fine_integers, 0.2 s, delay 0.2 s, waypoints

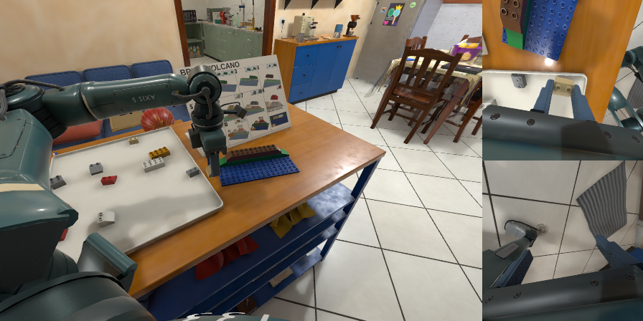R 6 -339 481, -43 0 -90, -69 -64 33, 110. L 404 302 959, -1 0 -100, -63 -78 1, 31. Base. Head 30 39. Camera 103 43 1293, 67 39 -63, 50 -86 0
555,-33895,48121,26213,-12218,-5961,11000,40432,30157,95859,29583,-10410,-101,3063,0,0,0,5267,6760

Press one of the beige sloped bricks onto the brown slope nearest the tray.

567,-33893,48123,26211,-12217,-5967,11000,50450,31468,96890,29187,-11698,13,2383,-31,-12,1,5259,6760
